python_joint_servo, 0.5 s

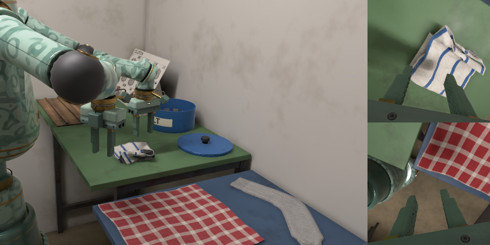R joints 75 64 -94 137 98 -98 61, 300 -240 138, 0 0 -100, 71 -71 0, 36. L joints 66 4 -75 70 94 -111 28, 488 -5 91, 0 0 -100, -93 -36 0, 50. Torso joints 394. Base. Camera 117 -1148 537, 40 86 -32, 92 -39 7
right.servo_j([1.308, 1.109, -1.641, 2.395, 1.714, -1.716, 1.057])
right.gripper.move(0.036)
left.servo_j([1.144, 0.073, -1.301, 1.214, 1.648, -1.931, 0.492])
left.gripper.move(0.050)
torso.move(0.394)
base.move(0.000, 0.000, 0.000)

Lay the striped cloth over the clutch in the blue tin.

left.servo_j([1.145, 0.094, -1.287, 1.215, 1.648, -1.940, 0.228])
